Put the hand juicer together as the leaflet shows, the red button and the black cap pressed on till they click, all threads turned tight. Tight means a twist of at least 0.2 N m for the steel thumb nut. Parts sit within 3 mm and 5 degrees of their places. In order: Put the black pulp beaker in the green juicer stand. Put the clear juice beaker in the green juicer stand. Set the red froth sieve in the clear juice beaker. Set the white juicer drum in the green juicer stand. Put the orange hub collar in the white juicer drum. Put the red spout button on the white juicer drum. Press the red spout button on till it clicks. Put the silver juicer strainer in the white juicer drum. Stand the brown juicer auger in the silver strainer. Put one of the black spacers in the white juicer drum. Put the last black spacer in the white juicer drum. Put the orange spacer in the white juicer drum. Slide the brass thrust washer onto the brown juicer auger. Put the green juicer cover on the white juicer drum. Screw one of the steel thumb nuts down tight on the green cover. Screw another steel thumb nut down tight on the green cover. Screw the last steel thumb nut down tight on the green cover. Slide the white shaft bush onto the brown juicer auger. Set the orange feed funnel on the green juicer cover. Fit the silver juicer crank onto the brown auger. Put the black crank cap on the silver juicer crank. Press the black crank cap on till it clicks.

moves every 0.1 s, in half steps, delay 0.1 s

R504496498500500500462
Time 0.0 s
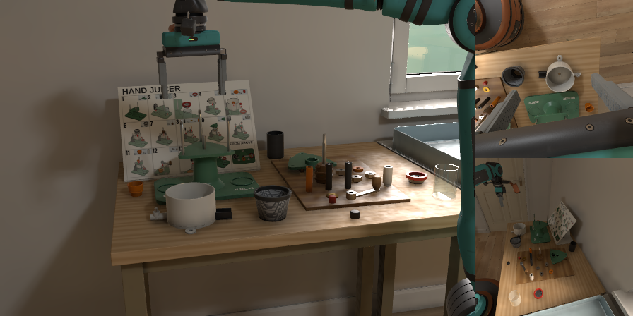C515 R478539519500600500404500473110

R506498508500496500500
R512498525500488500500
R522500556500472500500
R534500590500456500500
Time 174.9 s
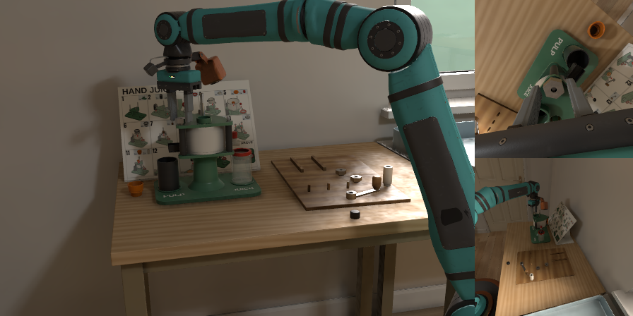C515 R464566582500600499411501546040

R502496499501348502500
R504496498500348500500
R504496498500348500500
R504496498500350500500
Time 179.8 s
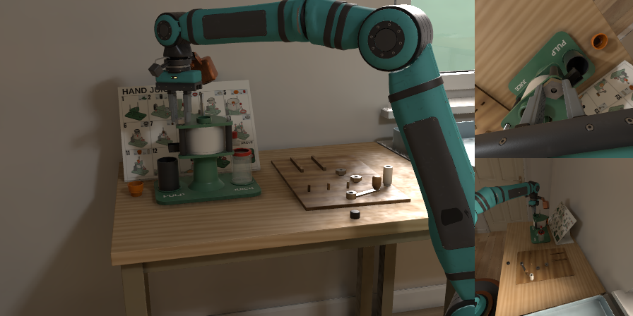C515 R463566581500600500410500544027

R504494498500648500500
R504494498500632500500
R504494498500606500500
R504494500500570500500
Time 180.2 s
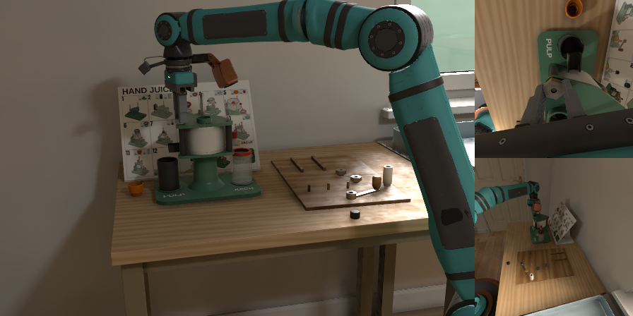C515 R463567581500600500477500597027

hold
hold
hold
hold
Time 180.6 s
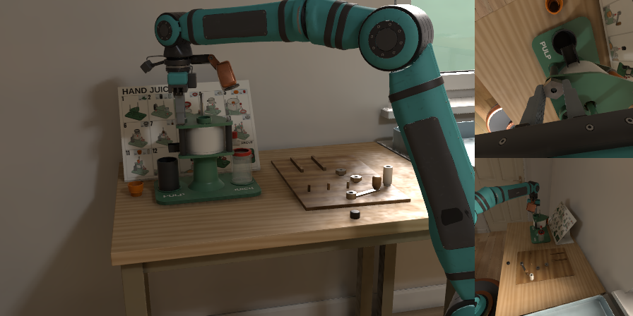C515 R463567581500600500498500600027

R502494499500506500500
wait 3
R504494498500504500510
hold
hold
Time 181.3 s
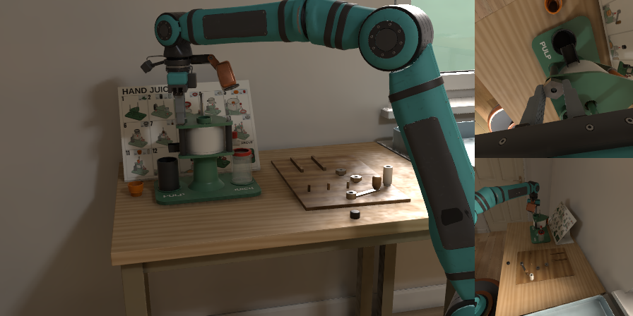C515 R463567581500600500499500600027

hold
hold
hold
R502490499
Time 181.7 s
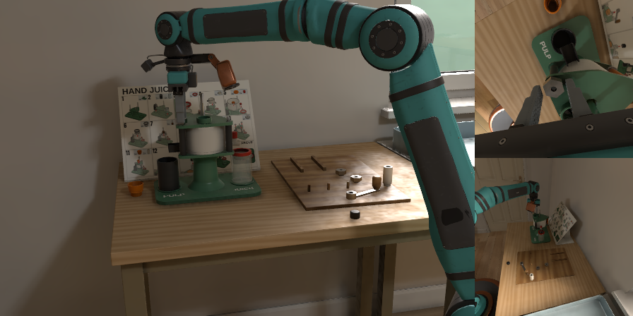C515 R464566581500600500500500600037

R502474499
R504446500500498500500
R511414499500494500500
R530398503500480500500
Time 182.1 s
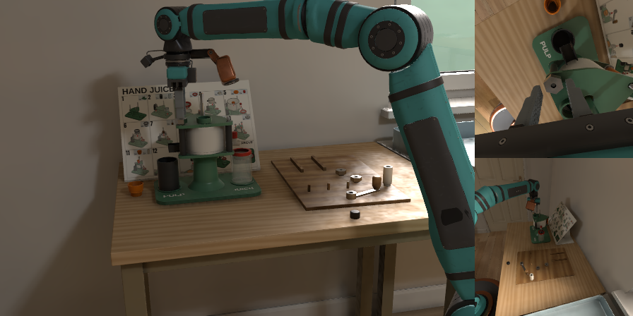C515 R464562582500600500500500600037

R560402505500458500500
R591430510500436500505
R617468513500418500500
R633504515500406500500
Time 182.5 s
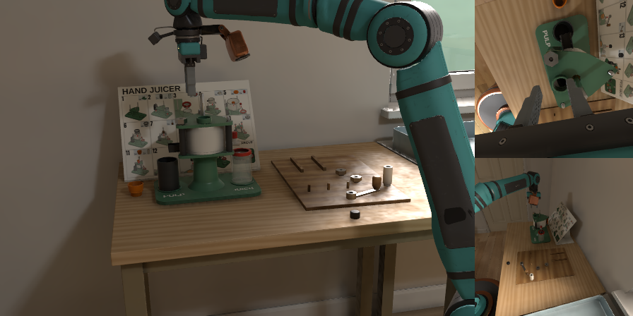C515 R475548583500600500471500596042

R637526515500402500500
R639538514502400499500
R637544515502400499500
R637548515502400499500
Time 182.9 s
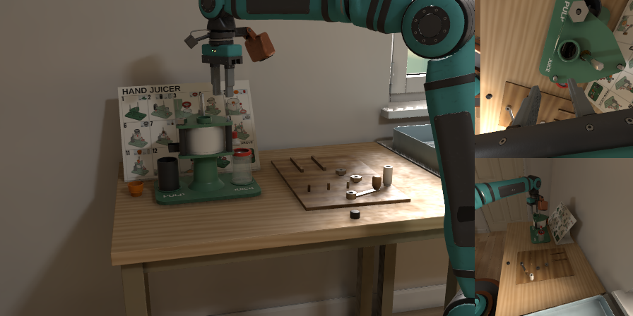C515 R494552585500600499430500571042

R637550515500402500500
R635554514500404500500
R635556514500404500500
R632560513503404501500
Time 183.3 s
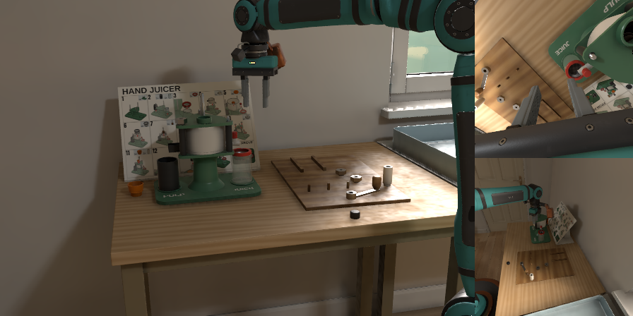C515 R515561588500600499403500525042

R630562514503406501500
R630564514502406499500
R629566514502408499500
R627570515500408500500
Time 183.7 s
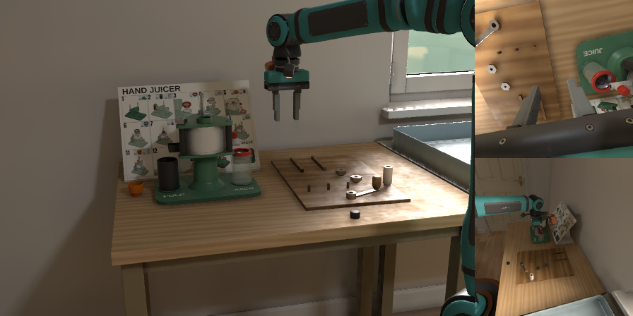C515 R536571590500600500404500473042

R626572513500410500500
R623574513500410500500
R621574513502412499500
R621576512502412499500
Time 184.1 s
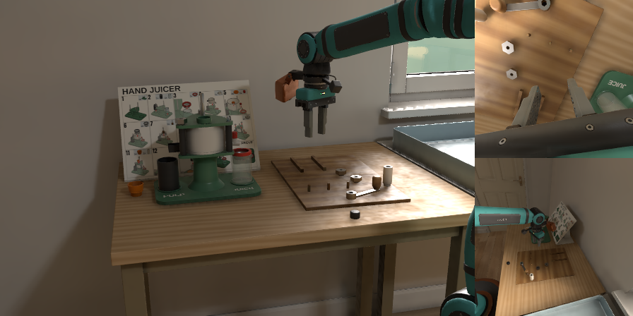C515 R555583593500600499428499430042

R621578512502412499500
R614582512500416500500
R607586511500422500500
R586582508500438500500
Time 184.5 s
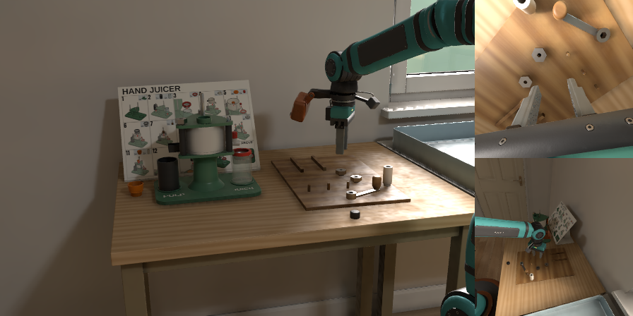C515 R576598595499600500473500404042

R558570506502458499500
R531550501
hold
hold
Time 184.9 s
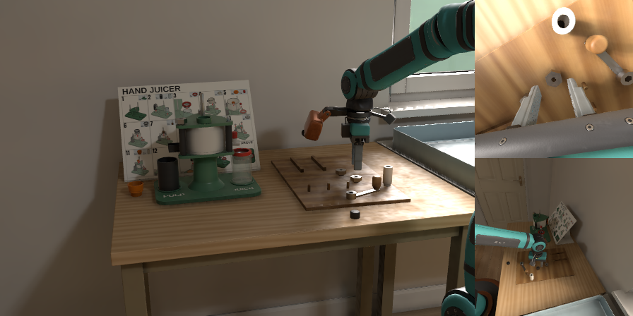C515 R583607596500600500491500400042

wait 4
R499500498
R497500499
hold
hold
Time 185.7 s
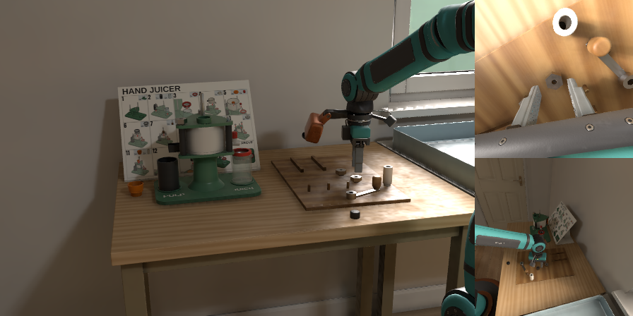C515 R583608596500600500491500400042

hold
R499506498
R499516498
R499530498
R502538499
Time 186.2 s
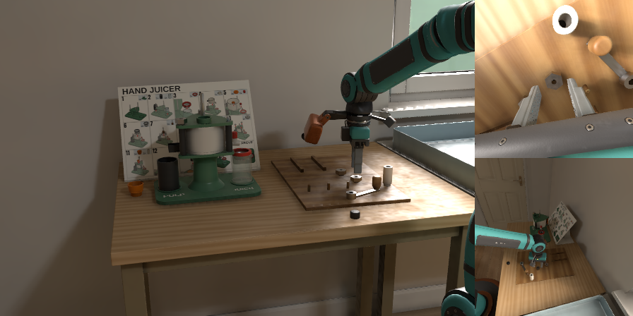C515 R583609596500600500491500400042

R502538499
R502530499
hold
R499508498500500500477
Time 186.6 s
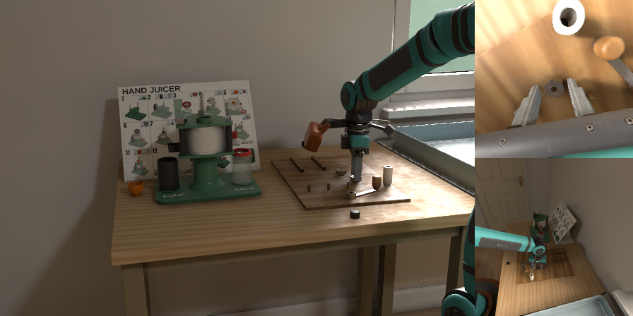C515 R583615596500600500491500400042

hold
hold
hold
R501496497500500500491
R501484497
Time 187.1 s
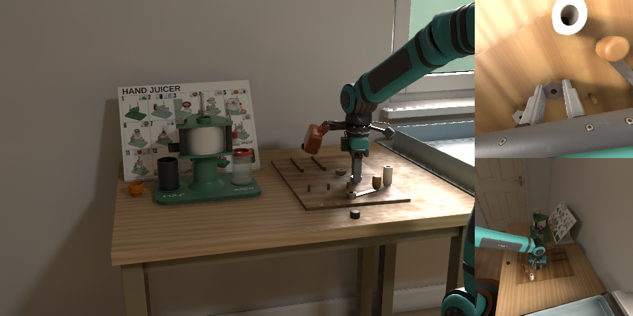C515 R583616596500600500491500400027

R497466499500498500500
R483436497500490500500
R463412496500480500500
R437398492500466500500
